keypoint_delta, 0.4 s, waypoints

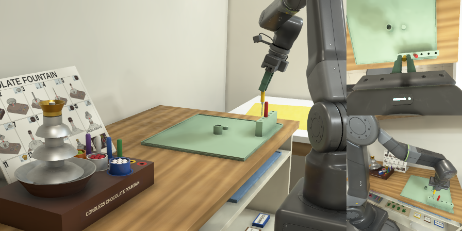R 314 278 1576, -30 94 16, 47 0 89, 12. Base. Camera 1296, 0 23 97, 100 0 0

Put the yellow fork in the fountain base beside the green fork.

R390482384502501505499501496 B500500500
